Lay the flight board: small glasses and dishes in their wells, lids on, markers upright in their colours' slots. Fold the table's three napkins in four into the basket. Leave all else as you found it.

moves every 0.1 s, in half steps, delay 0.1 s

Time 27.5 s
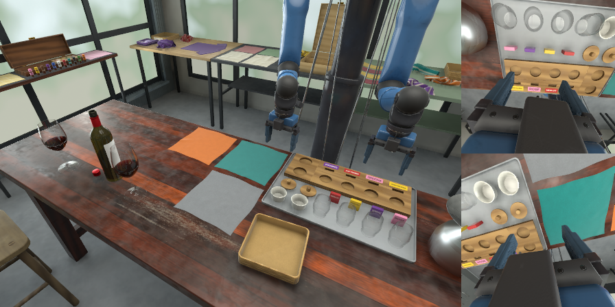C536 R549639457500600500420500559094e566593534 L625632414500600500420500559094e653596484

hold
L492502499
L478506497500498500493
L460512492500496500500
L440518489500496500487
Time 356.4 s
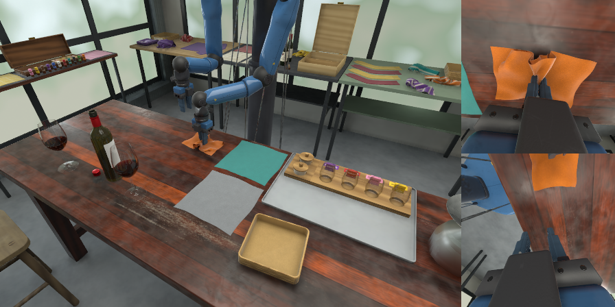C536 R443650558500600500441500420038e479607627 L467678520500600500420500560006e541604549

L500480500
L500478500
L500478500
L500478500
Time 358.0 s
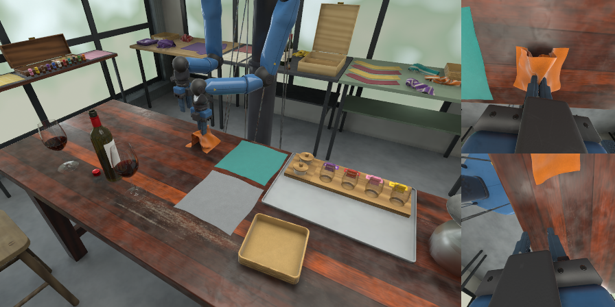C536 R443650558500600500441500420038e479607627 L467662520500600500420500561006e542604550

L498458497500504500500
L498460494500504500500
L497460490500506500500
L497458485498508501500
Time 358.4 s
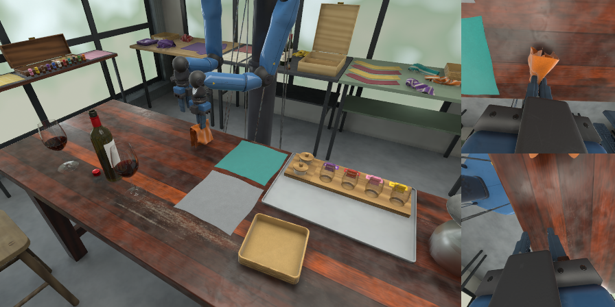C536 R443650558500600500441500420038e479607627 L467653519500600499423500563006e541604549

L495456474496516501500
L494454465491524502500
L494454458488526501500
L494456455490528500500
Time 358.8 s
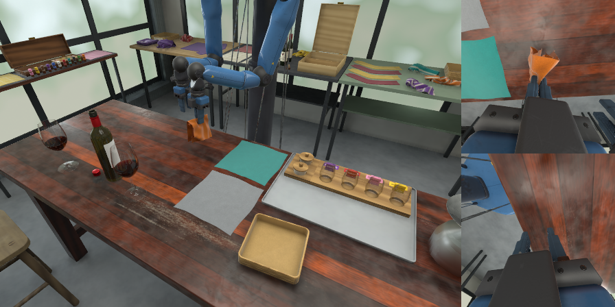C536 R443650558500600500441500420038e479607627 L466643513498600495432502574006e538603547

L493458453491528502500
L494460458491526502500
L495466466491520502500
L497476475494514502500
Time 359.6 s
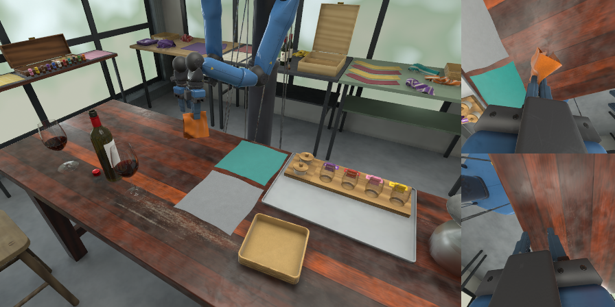C536 R443650558500600500441500420038e479607627 L464632500494599487452509587006e534601543

hold
L500500500
hold
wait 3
B501505500
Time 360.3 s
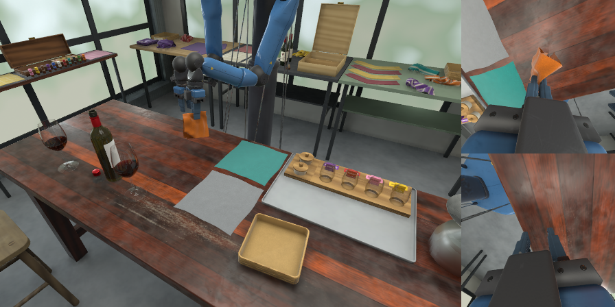C536 R443650558500600500441500420038e479607627 L464632500494599487452509587006e534601543

B503514500
B506525500
B508534500
B510544500
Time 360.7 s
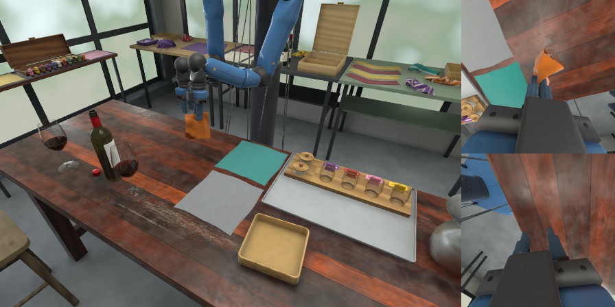C536 R448650552501600499441500420038e483607623 L468632495495599487452509587006e538601538

B512551500
B513557500
B514560500
B515563500
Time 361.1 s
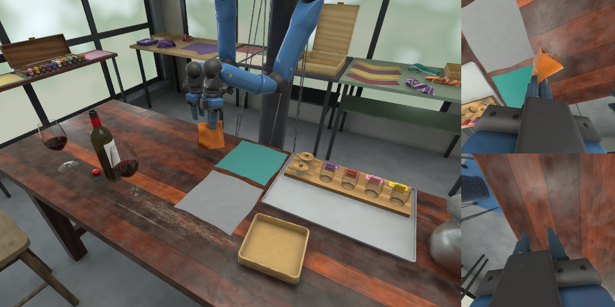C536 R464650533500600500441500420038e498607606 L485632476494599487452509587006e553601521

B515563500
B514562500
B513559500
B512554500
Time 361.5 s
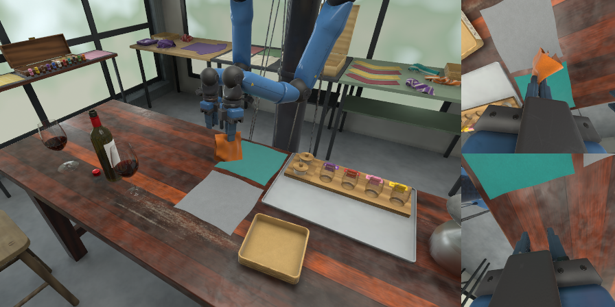C536 R483650511500600500441500420038e516607584 L503632454494599487452508587006e571601499

B511548500
B509540500
B507531500
B505520500
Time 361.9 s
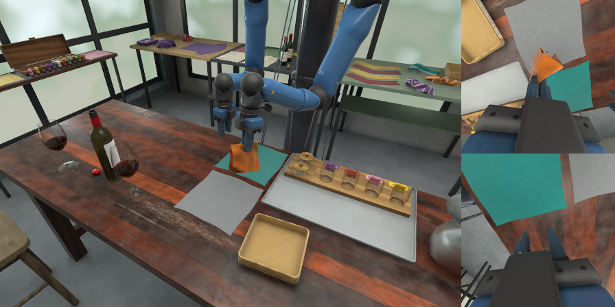C536 R496650495500600500441500420038e530607567 L517632438494599487452508587006e585601483

B503509500
R496500505
hold
hold
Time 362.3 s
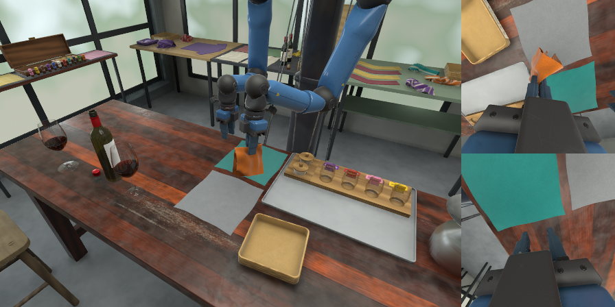C536 R498650493500600500441500420038e534607562 L519632436494599487452508587006e589601478

hold
hold
hold
hold
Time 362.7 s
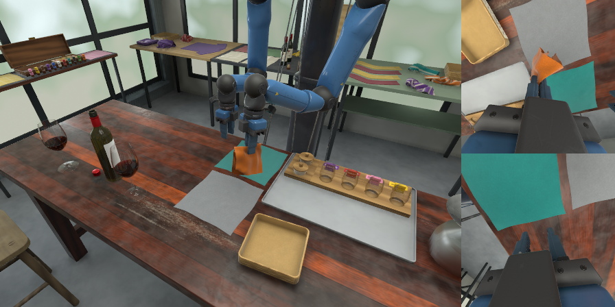C536 R498650493500600500441500420038e534607563 L519632436494599487452509587006e589601478

hold
hold
hold
hold
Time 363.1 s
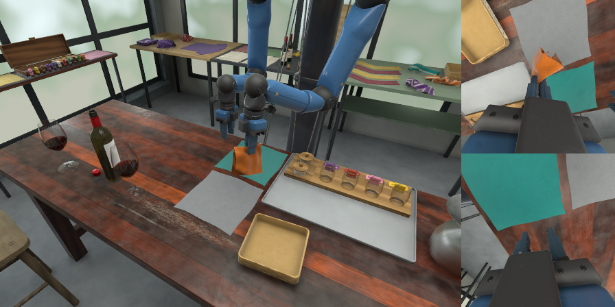C536 R498650493500600500441500420038e534607563 L519632436494599487452509587006e589601478

hold
R502502499 L502502499
R500514500e500514500 L500514500e500514500
R498530501e500532500 L498530501e500532500
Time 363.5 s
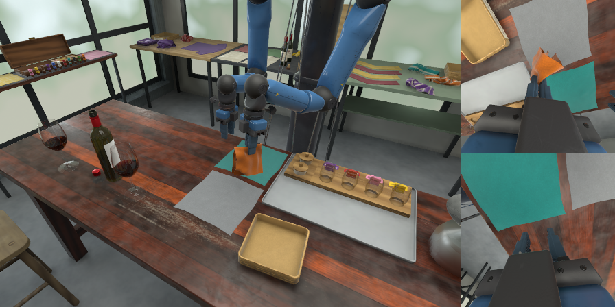C536 R498650493500600500441500420038e534607563 L519633436494599487452509587006e589601478

R498542501e500542500 L498542501e500542500
R500542500e500542500 L500542500e500542500
R502534499e500540500 L502534499e500540500
R503520500e500526500 L502520499e499526498
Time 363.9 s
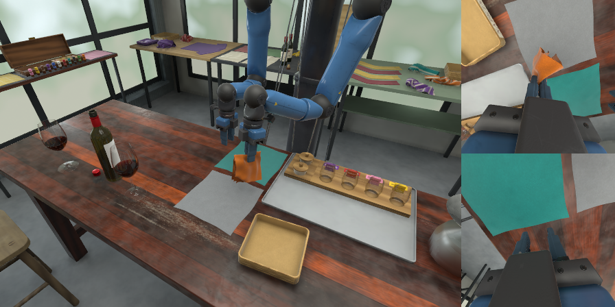C536 R498659493500600500441500420038e534615563 L519642436494599487452509587006e589609478

R500506500
hold
hold
hold
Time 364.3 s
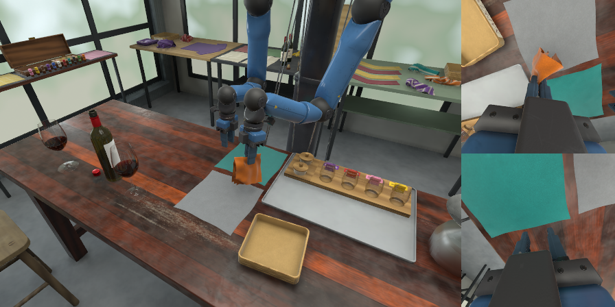C536 R498661493500600500441500420038e534618562 L519643436494599487452509587006e589612478

hold
hold
hold
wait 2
L501498487497504500500
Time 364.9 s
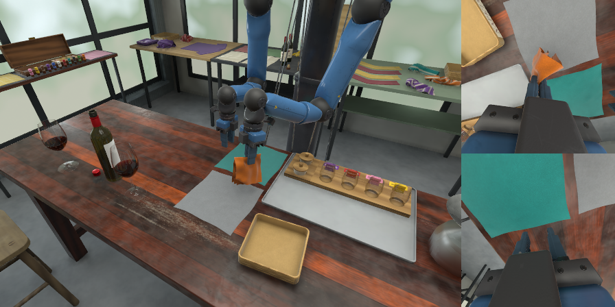C536 R498661493500600500441500420038e534618563 L519643436494599487452509587006e589612478

L499498468494510499500
L496496448493518498500
L497494432490524497500
L497494422489526498500
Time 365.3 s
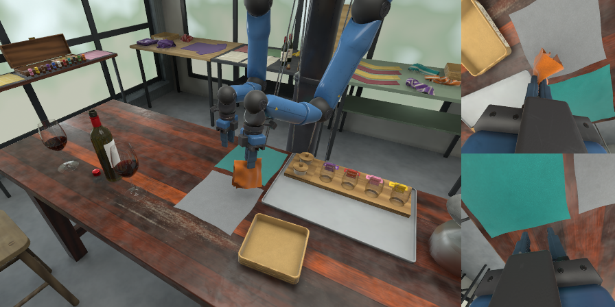C536 R498661493500600500441500420038e534618563 L518643427494598484461513591006e587611476

L497494418488528497500
L496494416488528497500
L496492416488528497500
L496492416486528498500
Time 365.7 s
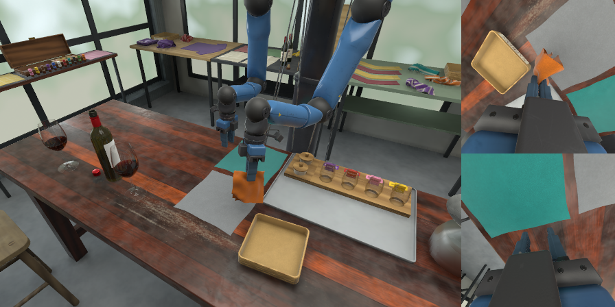C536 R498661493500600500441500420038e534618563 L518642409492597477482522596006e584608469

L497492418486528498500
L497494418488528497500
L498494417488528497500
L501496420489528498500
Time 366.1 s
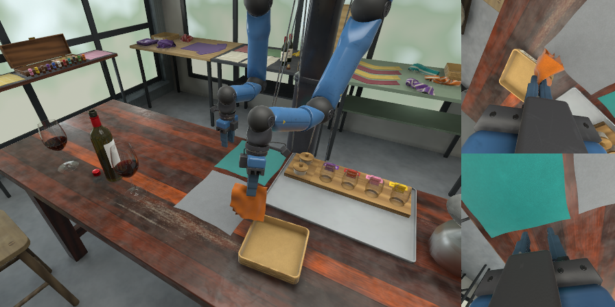C536 R498661493500600500441500420038e534618563 L517640390489595470503531595006e581604461

L503498423489526498500
L507500428489518498500
L509500434489512498500
L508502437492510499500
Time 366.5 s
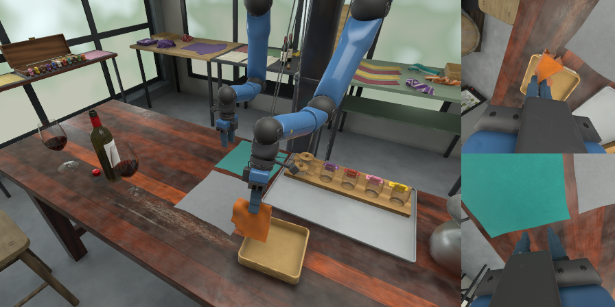C536 R498661493500600500441500420038e534618563 L518640373485592465520538590006e580600453

L510502436492510499500
L513502436492510499500
L514504438492510499500
L514504438492510499500
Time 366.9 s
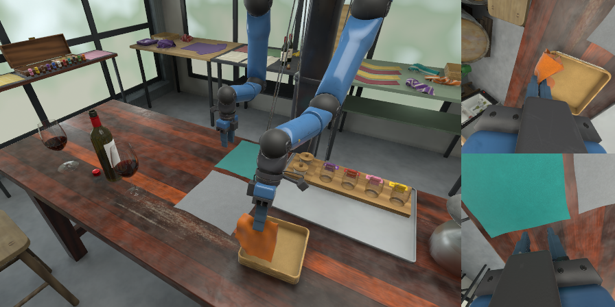C536 R498661493500600500441500420038e534618563 L520641359483590461527543586006e580595446

L513504441493510498500
L513504453494508499500
L509502468496506501500
L505500484497502500500
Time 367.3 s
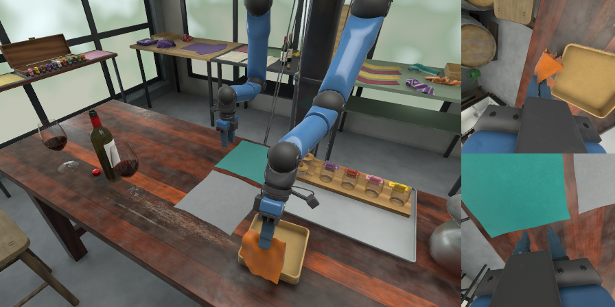C536 R498661493500600500441500420038e534618563 L523642347481589458534546582006e579589439

hold
hold
hold
hold
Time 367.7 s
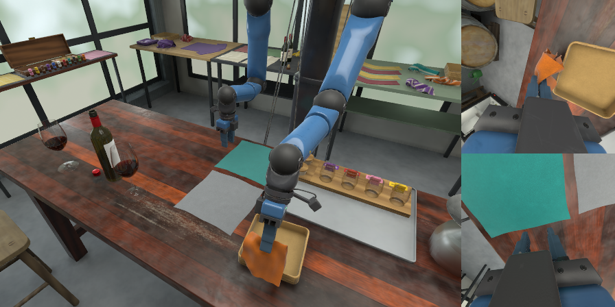C536 R498661493500600500441500420038e534618563 L524642346481588457534547581006e580588437

hold
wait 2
L502510503498500501500
L504520505496500501500
L504528509494500502500
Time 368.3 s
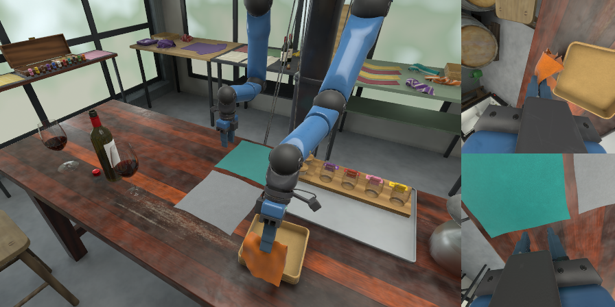C536 R498661493500600500441500420038e534618563 L524643346481588457534547581006e580588438

L506532511492500503500
L508532514492500503500
L507530517492500503500
L509526518495500504500
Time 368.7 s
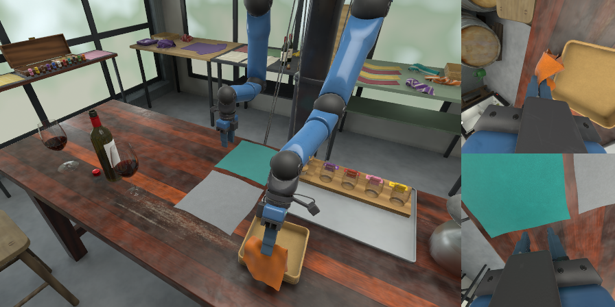C536 R498661493500600500441500420038e534618563 L525650349480585452533552579006e582594442

L510524520497500502500
L509522523496500501500
L511520524496500501500
L511520524497500502500
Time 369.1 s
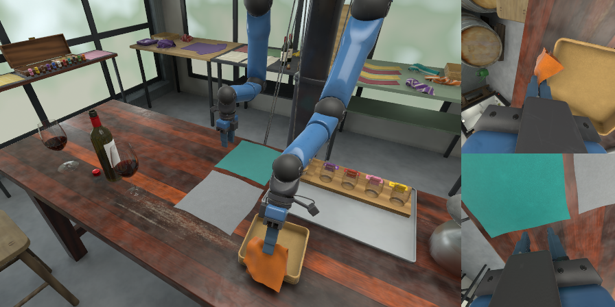C536 R498661493500600500441500420038e534618563 L527655353478583449532555577006e586599448

L511520524497500502500
L511518524496500501500
L511516524496500501500
L511516524497500502500
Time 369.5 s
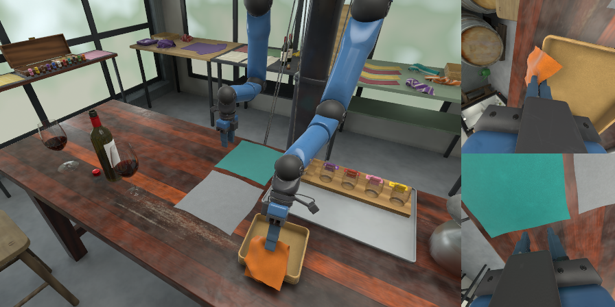C536 R498661493500600500441500420038e534618563 L529660358477582447532558575006e589604454

L509516523495500504500
L509516523
L511516522496500501500
L511514522496500501500
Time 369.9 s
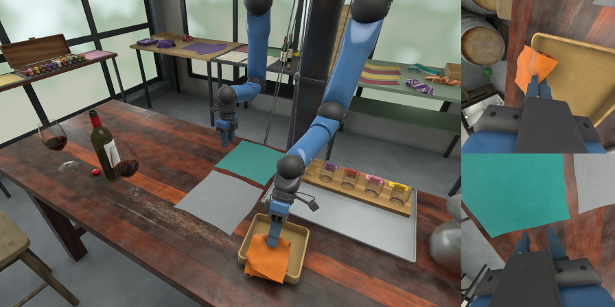C536 R498661493500600500441500420038e534618563 L531664364476580445531560574006e593608460

L509514523497500502500
L509514523497500502500
L508516521496500501500
L509514518496500501500
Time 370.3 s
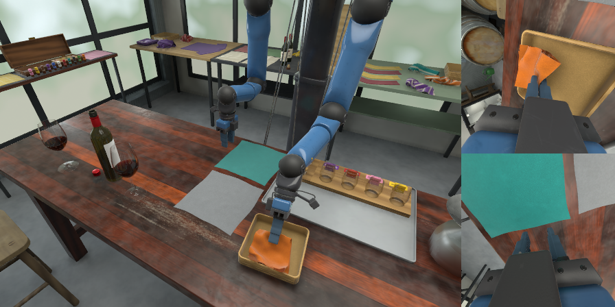C536 R498661493500600500441500420038e534618563 L533667369475578442530563572006e597611466

L509514518
L506512515498500501500
L506512515497500502500
L506512515
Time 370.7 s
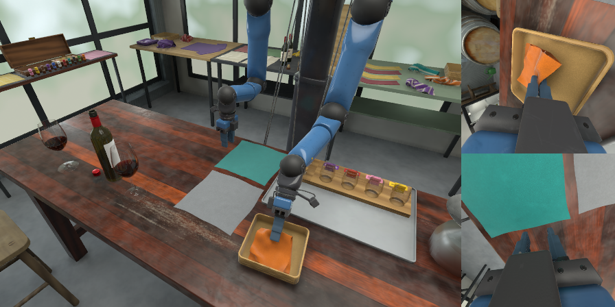C536 R498661493500600500441500420038e534618563 L535670373475576440529565570006e599613470

L506512515498500501500
L505512514498500501500
L506510511
L503506508
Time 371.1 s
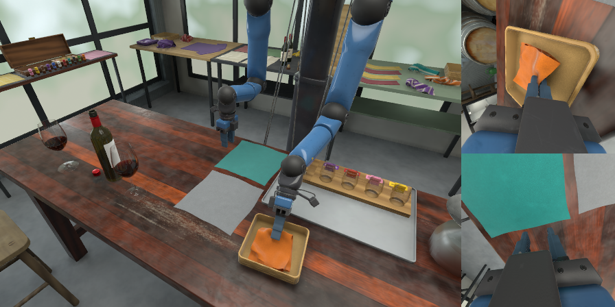C536 R498661493500600500441500420038e534618563 L536673376474575439529566569006e601614473

L502502503
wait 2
L500500500
hold
L501504504
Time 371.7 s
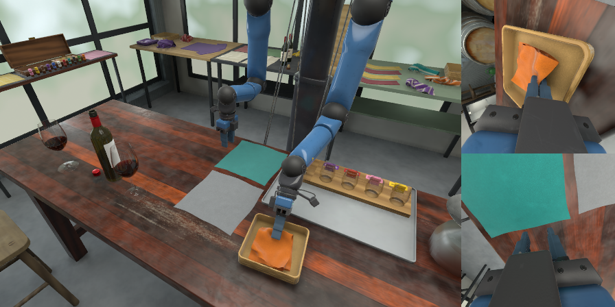C536 R498661493500600500441500420038e534618563 L537674377474575439529566569006e602615474

L503508508497500500507
L502504503
L500498497500500500513
L498494494
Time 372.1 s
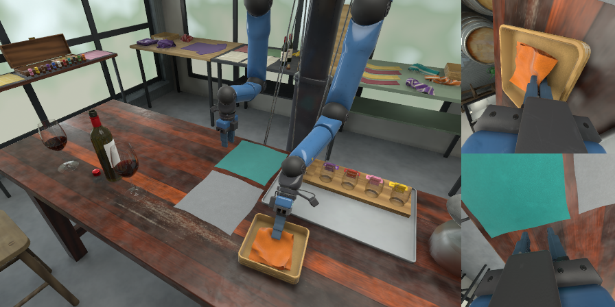C536 R498661493500600500441500420038e534618563 L537675377474574438529567568016e602615474

L496494495500500500506
L496494495
L499494496
hold
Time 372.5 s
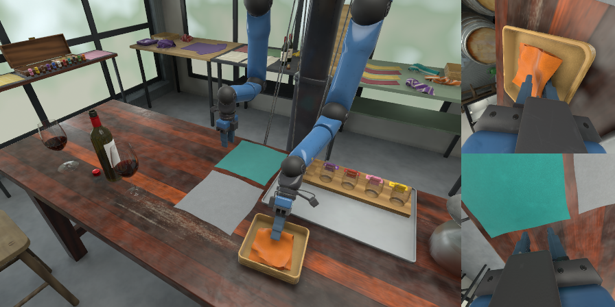C536 R498661493500600500441500420038e534618563 L537673376474574438529567568026e602615473

hold
L500500500
hold
L502494506
L504486512
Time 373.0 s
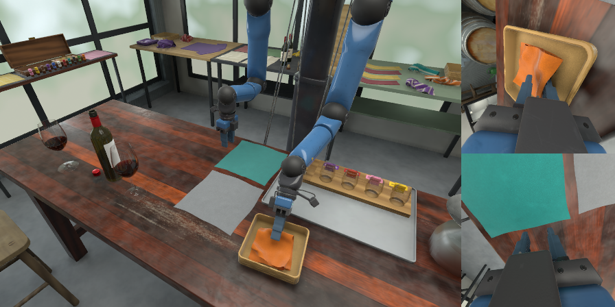C536 R498661493500600500441500420038e534618563 L537673376474574438529567569026e602614473

L506482515
R500500500 L506480515
R495500486 L507480517
R487502472 L506480515
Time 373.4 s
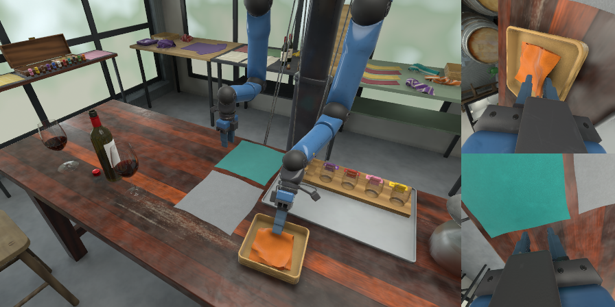C536 R498661492500600500441500420038e534618562 L538669380474574438529567569026e604616476

R482502461500498500500 L503482515
R480502455 L502482516502500499503
R479504451500498500500 L498476521508502497500
R479504451500498500500 L496470528514504492507
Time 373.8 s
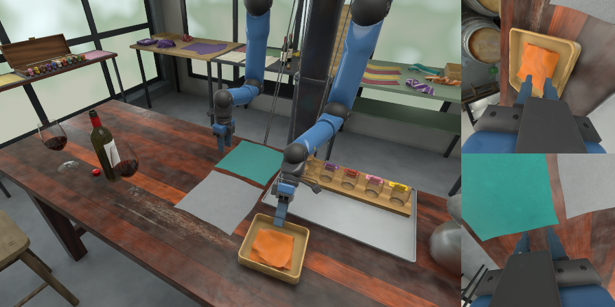C536 R494662483500600500441500419038e530618555 L539665383474575439529566569026e606616479

R480502453500498500500 L489462533519504489500
R480502453500496500500 L484458539523504488504
R479504451 L481460541527504485500
R478504449498498501500 L476468542527504485500
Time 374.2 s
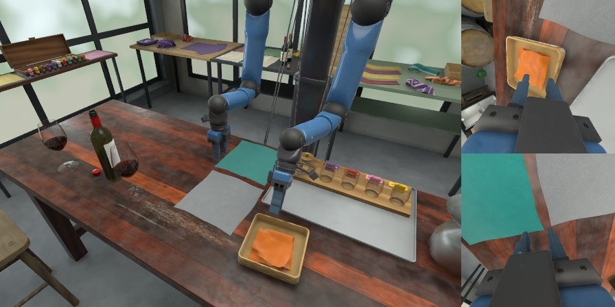C536 R489663473500600501443501418038e525617544 L536656391479585452536552577037e604616478

R479502451 L469478543527504485500
R480502453500498500500 L464490542525504487500
R479504451 L458504541522506489500
R477504452498498501500 L454516539520506490500
